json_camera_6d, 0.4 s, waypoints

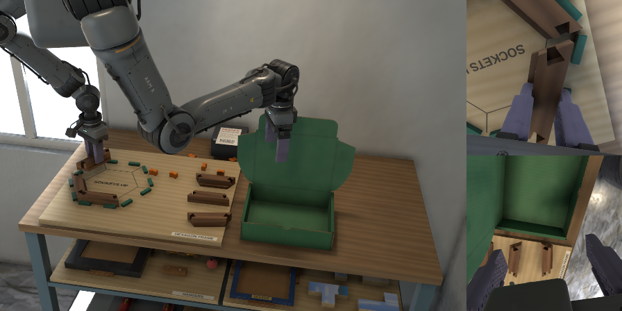R 115 -22 1439, -3 85 53, 21 52 -83, 94. L -445 4 1727, -3 85 53, -77 -36 53, 28. Base. Camera 1007, 3 -85 -53
{"right": {"position": [0.115, -0.022, 1.439], "rotation": [0.976, -0.086, 0.199, 0.214, 0.520, -0.827], "gripper": 0.094}, "left": {"position": [-0.445, 0.004, 1.727], "rotation": [-0.637, 0.393, -0.664, -0.771, -0.356, 0.528], "gripper": 0.028}, "base": [0.000, 0.000, 0.000]}

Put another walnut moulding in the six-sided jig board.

{"right": {"position": [0.115, -0.022, 1.439], "rotation": [0.976, -0.086, 0.198, 0.214, 0.520, -0.827], "gripper": 0.094}, "left": {"position": [-0.447, 0.008, 1.730], "rotation": [-0.630, 0.396, -0.668, -0.776, -0.353, 0.522], "gripper": 0.000}, "base": [0.000, 0.000, 0.000]}
